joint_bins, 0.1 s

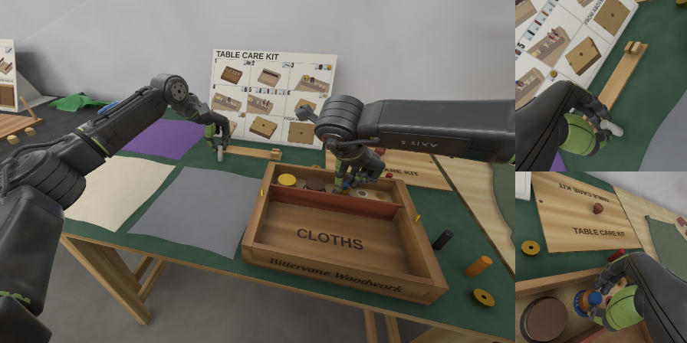R joints 113 18 -108 93 -102 96 -64, 532 -98 62, 0 0 -100, 70 -71 0, 23, tips 15 28 125, 24 66 126, 6 66 125, -10 40 66, -21 39 60. L joints 84 43 -68 68 83 -68 -8, 639 265 50, 0 1 -100, -86 51 0, 6, tips 15 -35 124, 24 -59 126, 6 -53 125, -10 -41 59, -21 -40 54. Torso joints 233. Base. Camera 107 21 414, 76 17 -63, 22 -97 0

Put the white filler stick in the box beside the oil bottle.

129 128 128 128 128 128 126 77 128 128 128 128 128 128 128 128 128 128 128 128 128 128 128 129 127 129 126 129 126 125 0 128 128 128 128 128 128 128 128 128 128 128 128 128 128 128 128 128 128 128
